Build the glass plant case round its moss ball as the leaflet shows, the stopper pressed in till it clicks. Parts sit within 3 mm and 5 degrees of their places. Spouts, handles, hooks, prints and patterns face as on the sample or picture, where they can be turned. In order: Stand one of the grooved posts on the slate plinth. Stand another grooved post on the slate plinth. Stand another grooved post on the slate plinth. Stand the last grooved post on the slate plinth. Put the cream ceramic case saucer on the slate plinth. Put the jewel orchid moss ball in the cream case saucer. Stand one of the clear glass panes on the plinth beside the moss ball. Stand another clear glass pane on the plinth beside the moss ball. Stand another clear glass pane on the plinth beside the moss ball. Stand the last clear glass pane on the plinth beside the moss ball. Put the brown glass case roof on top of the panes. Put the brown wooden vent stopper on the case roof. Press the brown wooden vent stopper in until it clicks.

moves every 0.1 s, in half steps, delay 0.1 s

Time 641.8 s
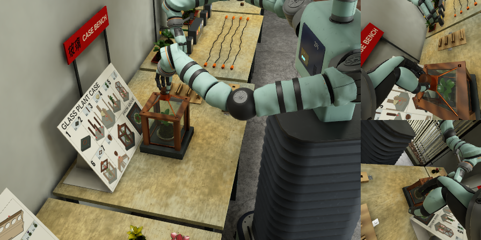C538 R496686597497600499521500402044t513511604i518567605m503567606e558635641 L481690542500600500548500413021t513477604i518444605m503445605e541655468

L503490497
L504490499t502485496i499511497m501505498
L504492499
hold
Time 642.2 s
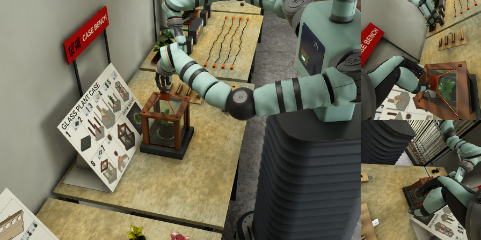C538 R496686596497600499521500402044t513511604i518567605m503567606e558635641 L481689542500600500549500413021t513477604i518444605m503445605e541655468

hold
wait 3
L505496498
L506500496
L506504496
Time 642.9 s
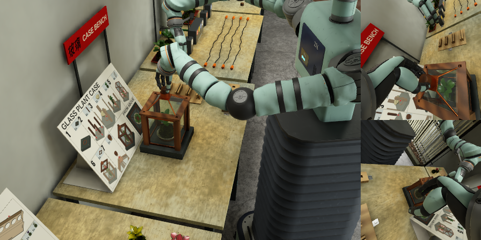C538 R496686597497600499521500402044t513511604i518567605m503567606e558635641 L482689542500600500548500413021t513478604i518444605m503445605e541655468

L505502498
L505502498
hold
hold
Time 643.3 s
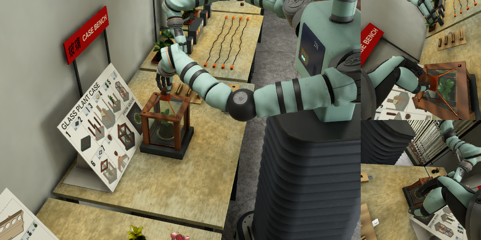C538 R496686597497600499521500402044t513511604i518567605m503567606e558635641 L482690542500600500548500413021t513478604i518444605m503445605e541656468

L503500499
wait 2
Lt502488497i499508498m500504499
Lt500496499i500503499m500501499
Lt500501500i500499500m500499500
Lt500501500i500499500
L503500497t500502500i500498500m500498500
Lt500502500i500497500m500497500
Lt500505500i500494500m500494500
